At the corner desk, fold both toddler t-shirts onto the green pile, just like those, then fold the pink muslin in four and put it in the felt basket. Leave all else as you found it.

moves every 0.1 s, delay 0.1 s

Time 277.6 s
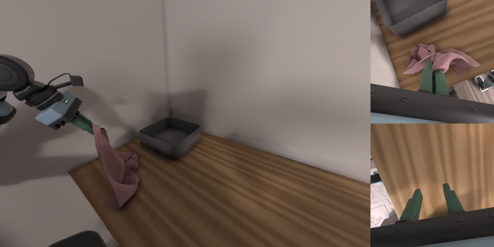C525 R563569258500597525557479579041e618527192 L423545342540584537534524409003e359551285 E535525

L516466502506503496500
L517467502506503496500
L518467502506503495500
L519467501506503495500
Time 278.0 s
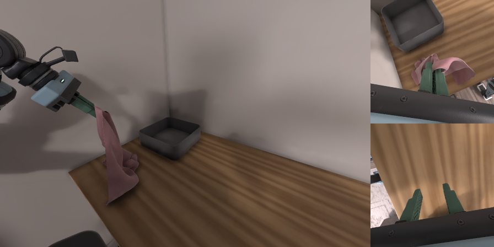C525 R563569258500597525557479579041e618527192 L430531343547578542532530410003e363546293 E535525

L520468501506503495500
L521469501506503495500
L522469500505503496500
L524469498503504496500
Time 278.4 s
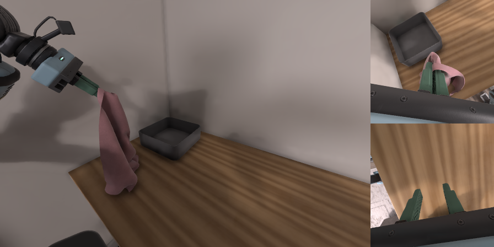C525 R563569258500597525557479579041e618527192 L439517343554570546530535411003e370541303 E535525

L527469497501505495500
L531468496500506495500
L534468495499506495500
L537469493499506495500e528477518
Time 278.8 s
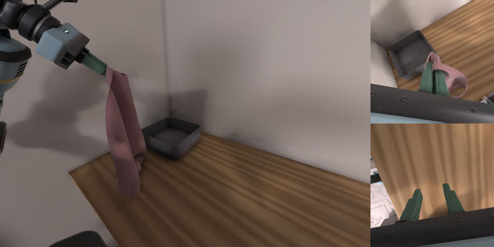C525 R563569258500597525557479579041e618527192 L449505342561566543526535410003e378535310 E535525

L539470492500506495500
L539472491500506495500
L540474492499506495500
L540477492499506495500
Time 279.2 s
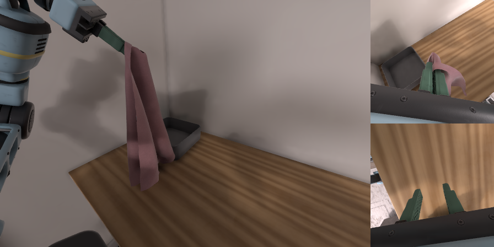C525 R563569258500597525557479579041e618527192 L465492339569563536520532407003e391526318 E535525

L539480492499506495500
L538483492499505496500
L538485493498504497500e525485504
L537487493497504497500
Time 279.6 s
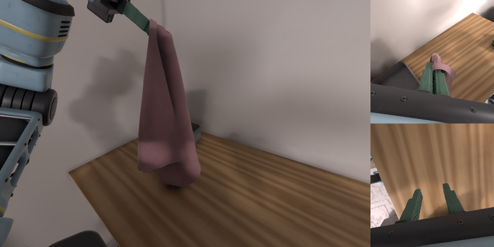C525 R563569258500597525557479579041e618527192 L484482335576558528513528405003e407517323 E535525

L537487493497504497500
L538487494498504497500
L538488493498503497500
L538489493497503497500e533493503
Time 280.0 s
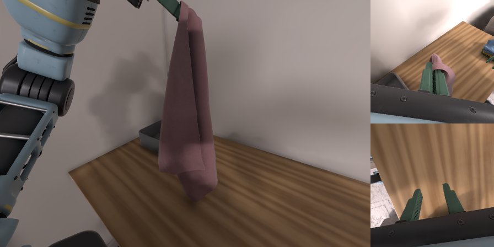C525 R563569258500597525557479579041e618527192 L499477332579557522509524403003e416512324 E535525

L539490493497504497500e535494502
L539493493497504497500
L538494493497504497500
L539495493497504497500
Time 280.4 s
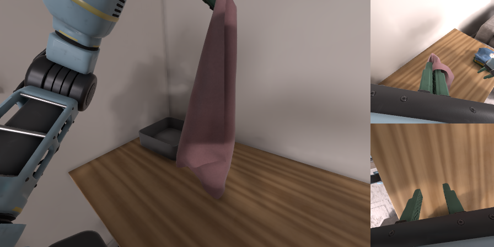C525 R563569258500597525557479579041e618527192 L515473329583554515505519402003e431509324 E535525

L537497494497503497500
L523499496499502498500
hold
L499500500500500499500
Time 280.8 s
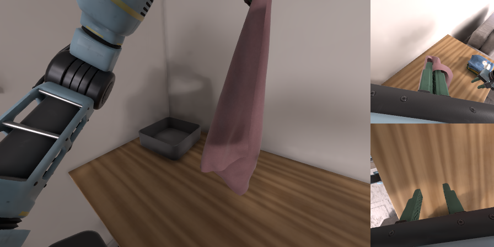C525 R563569258500597525557479579041e618527192 L530471327585552509500516401003e441508323 E535525

hold
hold
hold
E494497
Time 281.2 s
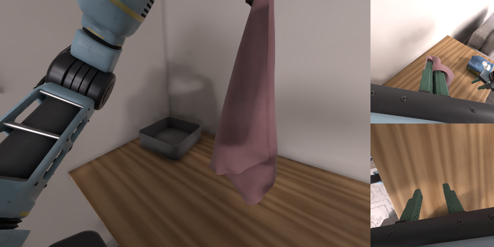C525 R563569258500597525557479579041e618527192 L530471327585551509501516401003e441508323 E535525

E473487
E442472
E415460
E406455
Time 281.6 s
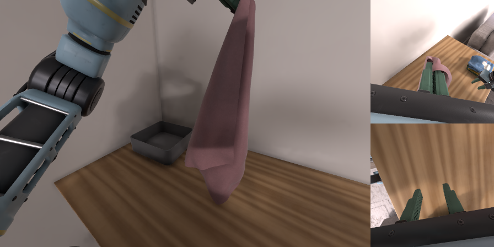C522 R560570264498597525549479584041e621528203 L520472329584551517510516402003e432509317 E530522

E421462
E451476
hold
hold
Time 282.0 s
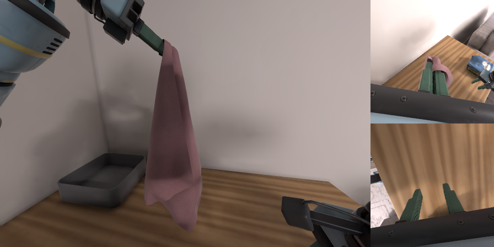C513 R544573283489597523517479596041e622531247 L484476331573551545543516411003e406513290 E510513

hold
hold
hold
hold
